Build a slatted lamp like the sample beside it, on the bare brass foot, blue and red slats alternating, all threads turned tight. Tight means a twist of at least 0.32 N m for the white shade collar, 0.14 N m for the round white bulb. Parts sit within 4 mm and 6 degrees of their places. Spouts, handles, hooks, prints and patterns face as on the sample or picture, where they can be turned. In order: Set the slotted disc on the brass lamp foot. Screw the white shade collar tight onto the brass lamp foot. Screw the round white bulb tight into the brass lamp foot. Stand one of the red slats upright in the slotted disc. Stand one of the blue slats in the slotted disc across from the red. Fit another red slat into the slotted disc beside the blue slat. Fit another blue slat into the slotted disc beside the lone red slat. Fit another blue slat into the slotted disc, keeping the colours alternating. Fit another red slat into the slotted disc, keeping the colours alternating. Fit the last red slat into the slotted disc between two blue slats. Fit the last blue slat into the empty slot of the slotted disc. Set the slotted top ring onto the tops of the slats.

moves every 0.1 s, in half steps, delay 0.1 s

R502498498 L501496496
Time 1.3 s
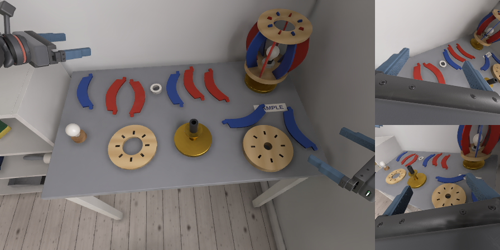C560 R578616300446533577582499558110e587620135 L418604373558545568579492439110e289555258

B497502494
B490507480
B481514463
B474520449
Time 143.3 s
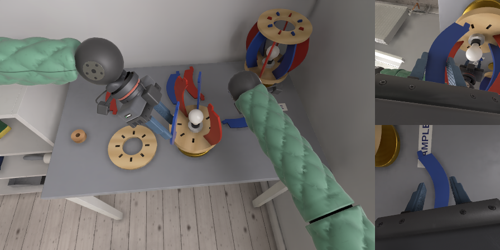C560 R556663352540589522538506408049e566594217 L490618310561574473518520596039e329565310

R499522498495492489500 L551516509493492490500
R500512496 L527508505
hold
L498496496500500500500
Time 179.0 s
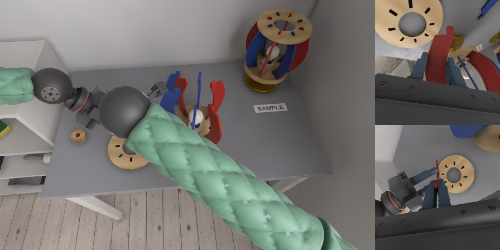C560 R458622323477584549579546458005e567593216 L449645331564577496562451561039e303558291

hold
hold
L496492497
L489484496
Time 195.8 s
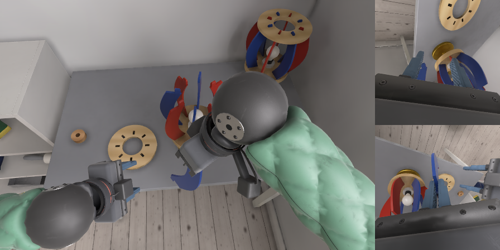C560 R501607284472596503427480435005e592588190 L463632286525583550491451586055e329618246

R581474452502480490500 L467522538495530522500
R584476462501480493500 L467522538495530522500
R582476485501478493500 L467520538494530520500
R577478512503478492500 L466520536494530520500
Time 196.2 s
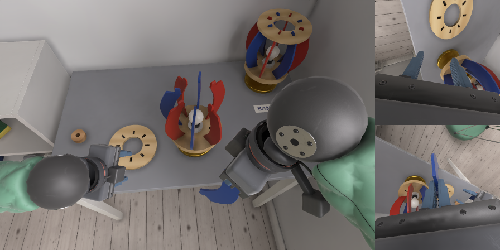C560 R518602275477597500437486424005e604579179 L456637295521588542519454587055e321607260

R564484545502480490500 L465522539495530522500
R553490568502480490500 L464522540495530522500
R533494582502480490500 L465522539494530520500
R519496586505478491500 L465522537494530520500
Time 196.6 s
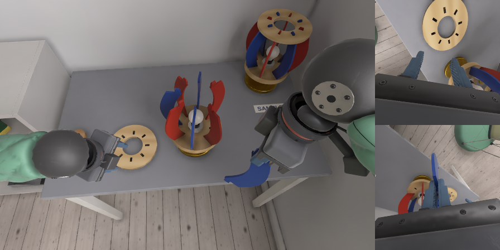C560 R531599286483599498449490415005e608572182 L448642303515593534544463582055e315595271

R511500588505478491500 L466522536495530522500
R507502588505480491500 L468522535495530522500
R499504589505480491500 L469528533495530522500
R490508589503480492500 L471532532495530522500
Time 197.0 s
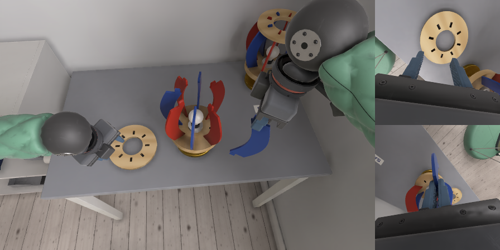C560 R533600306490599498462495408005e603567197 L441648312507596528566475570055e313586279

R479514586503478492500 L475540526495530522500
R468518577505478491500 L479542521495530522500
R452524565505480491500 L483548515494530520500
R444526549505482491500 L486548509494528520500
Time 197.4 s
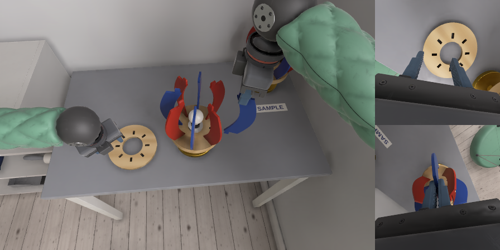C560 R528604324496600499477498403005e594564214 L436657318497597523584490554055e314583284

R447524532504488494500 L493542503497522517500
R463516516501494497500 L497530499498514510500
R479506503 L499514498500508504500
R492500497
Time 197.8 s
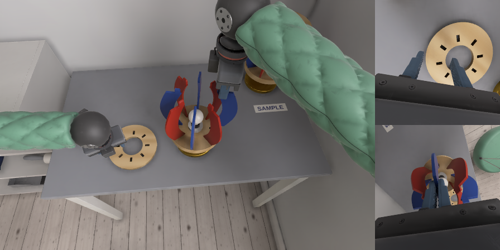C560 R518609331500600499485499401005e586565223 L434666319490597522591500541055e318585286

hold
hold
R498500496502498499500 L499504498500498500509
R498502496 L499510498
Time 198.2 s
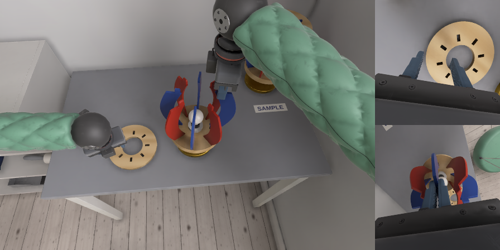C560 R518609331500600500485500401005e585565224 L434666319490597522591500541055e318585286

R498502496 L499518498
R500502496 L498522501
R500504496 L500522500
R500506496 L500518500
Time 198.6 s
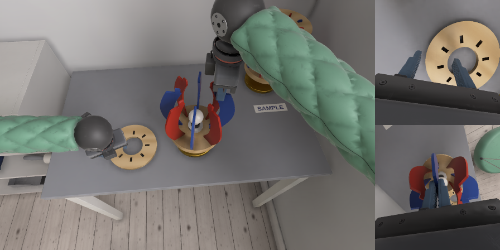C560 R517611330500600500486500401005e585566223 L434671320490597522591500541064e319586285

R501504497 L499516498
R501502497 L499512498
L501510497
L501506497
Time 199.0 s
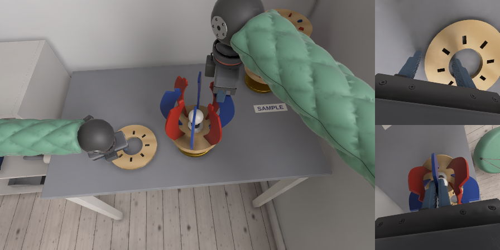C560 R518612330500600500486500401005e585566223 L434675320490597522591500541064e320588285

hold
hold
hold
R501504497
R501508497e495500507
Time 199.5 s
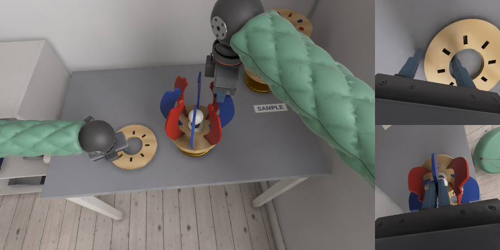C560 R517612330500600500486500401005e585566223 L434676320490597522591500541064e320588284

R501514497e494502505
R501518497
R500520496
R500514496
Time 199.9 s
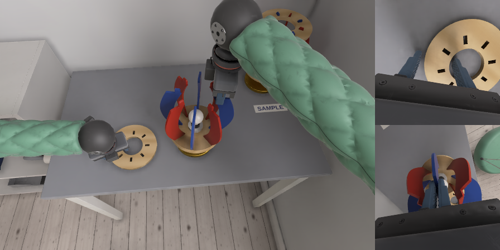C560 R518615330500600500486500401005e585567223 L434675320490597522591500541064e320588284

R500512496
hold
hold
R499512498500500500510 L500498500500500500460
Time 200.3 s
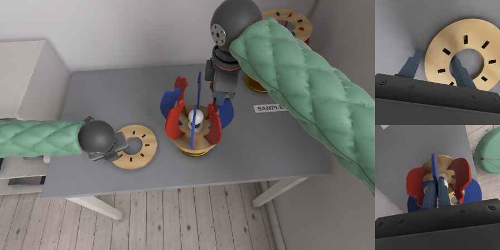C560 R518615330500600500486501401005e585567223 L434675319490597522591500541064e320588284

L500496500500500500460
L501496497500500500460
L500496496500500500490
L500496496500500500490
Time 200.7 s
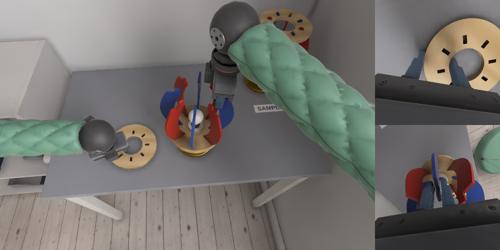C560 R517617331500600500486500401015e584568223 L434676320490597522591500541050e320588284

L500496496500500500490
hold
hold
R501498497
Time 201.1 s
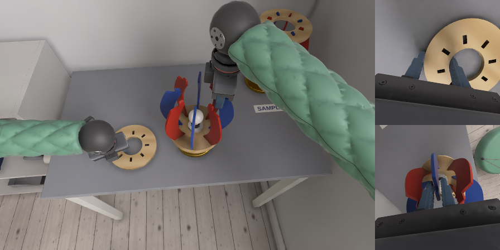C560 R517617330500600500486500401015e585568223 L434676320490597521591500541050e320588284

hold
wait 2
R500482496 L499474498500502500500
R503468496 L499450498500506500500
R510454493 L500420500502512499500
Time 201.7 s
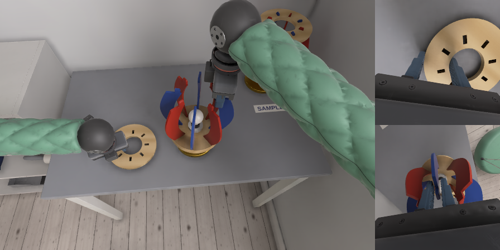C560 R517615330500600500486500401015e585567223 L434673320490597521591500540050e320588285

R518454487 L502398499502518499500
R527472474504500503500 L500384500500522500500
R532496456510500502500 L501382502500524500500
R526514443514500502500 L499384503500526500500
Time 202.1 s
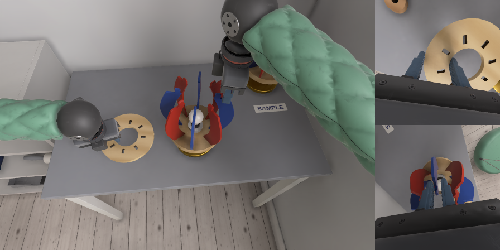C560 R522608327499600502486502401015e589564220 L434652320494597523596500527050e315577290

R513516438519500502500 L497384504500526500500
R498520436521500501500 L493388508500524500500e483446519
R489522436521500503500 L491386513500524500500
R486520438521500503500 L498392519500524500500
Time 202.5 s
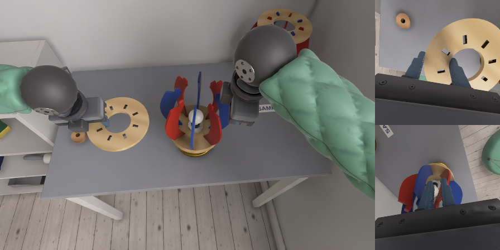C560 R524613314498599516486516402015e597570205 L433628322498597524600500509050e310564295

R486520438521500503500 L510398526500524500500
R485522436521500503500 L539410530500526500500
R488522437520500504500 L568428531500526500500
R488520437521500503500 L592446529500524500500
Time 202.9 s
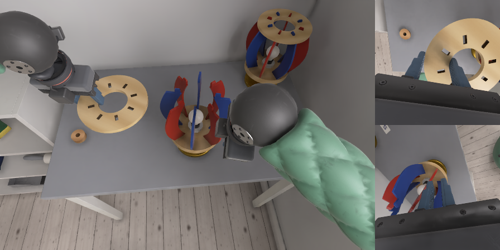C560 R520617301496595532485531406015e602576189 L438608328503597524599500490050e310555300

R486518438521500503500 L602458527500524500500
R484520434521500503500 L607468524502524499500
R484520434521500501500 L609474523502526499500
R484518434521500501500 L610482520502526499500
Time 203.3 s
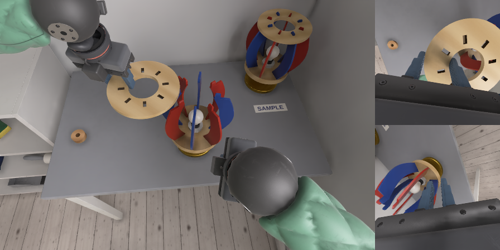C560 R517622288495589546484545412015e605582172 L459600334506597523596500472050e329565309

R483518437521500503500e505516427 L610488521501524497500
R485520436521500503500 L609502519499524498500
R486520438521500503500 L599516517500522500500
R485520436521500503500 L572526512502516499500
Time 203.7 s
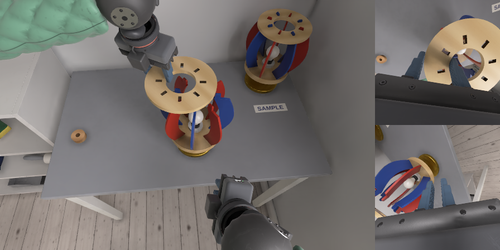C560 R514626275493580559483557420015e606586155 L482600339510597521589500455050e351572317

R485518441521500503500 L538526506502510499500
R485516450518500500500 L516516501
R491512467512500501500
R494506483
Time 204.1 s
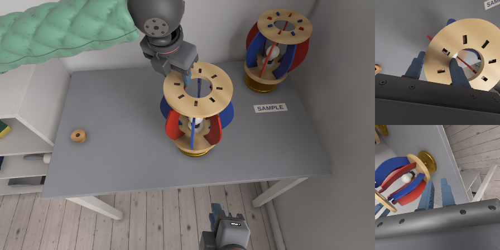C560 R511630264492572569483568428015e604590138 L490604340511597521586501449050e360575318

L497500499
R500500500
L499498498499500498500
R499498498502500499500
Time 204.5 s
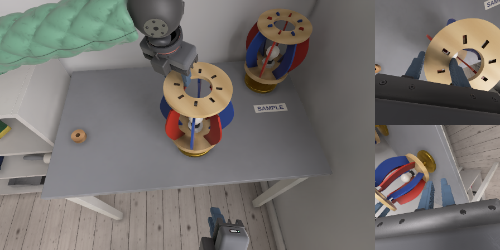C560 R511631263492571570482568429015e603590135 L490605341512597521586500449050e360575318

R498496496
hold
hold
hold
